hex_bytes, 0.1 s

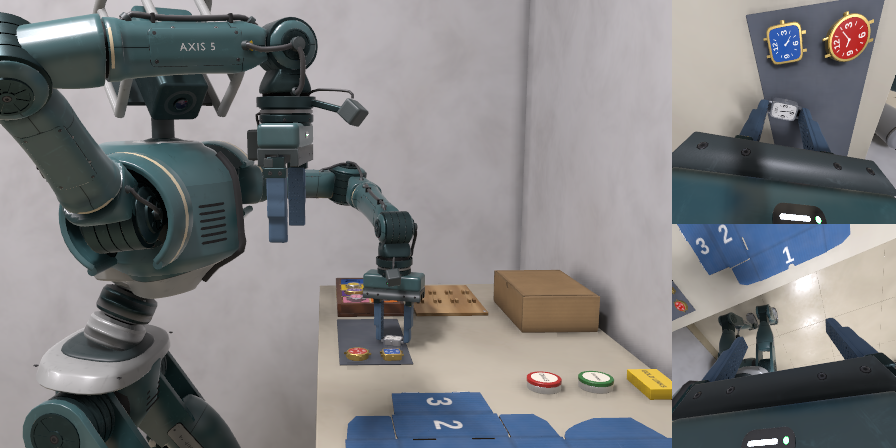R -58 133 823, 0 100 0, -12 0 -99, 110. L 109 424 1277, 0 100 -1, -95 0 33, 43. Base. Camera 1246, 0 16 99, 100 1 0

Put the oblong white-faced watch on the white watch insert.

8008008008008008000007FB803786800800800A88800800800
